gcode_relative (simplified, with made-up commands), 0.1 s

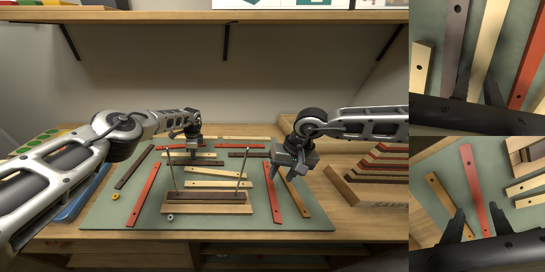R 402 -251 120, 0 0 -100, 19 98 0, 43. L 585 52 33, 0 0 -100, 100 -1 0, 23. Base. Head 0 38. Camera 127 0 502, 79 0 -61, 0 -100 0

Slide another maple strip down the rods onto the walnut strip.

T2 G91 G1 X-1.3 Y-0.8 Z11.9 A0.0 B0.0 C0.0 S0.1
